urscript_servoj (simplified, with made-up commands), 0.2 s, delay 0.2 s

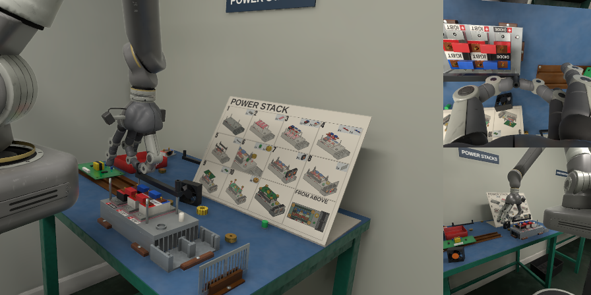R joints 51 24 60 135 -41 42 -54, 428 45 114, 0 6 -100, 26 96 6, 7, tips 0 -18 157, 30 95 176, 0 12 159, -30 95 176. Torso joints 748. Base. Camera -209 -564 391, 84 49 -24, 52 -85 6
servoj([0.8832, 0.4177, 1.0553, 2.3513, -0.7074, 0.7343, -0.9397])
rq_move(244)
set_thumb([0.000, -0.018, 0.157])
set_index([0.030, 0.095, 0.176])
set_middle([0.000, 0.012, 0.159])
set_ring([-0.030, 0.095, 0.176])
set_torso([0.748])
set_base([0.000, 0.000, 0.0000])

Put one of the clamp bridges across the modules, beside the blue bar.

servoj([0.8467, 0.4371, 1.0159, 2.3555, -0.7353, 0.7089, -0.9054])
rq_move(255)
set_thumb([0.000, -0.005, 0.150])
set_middle([0.000, -0.010, 0.146])
set_ring([-0.030, 0.094, 0.176])
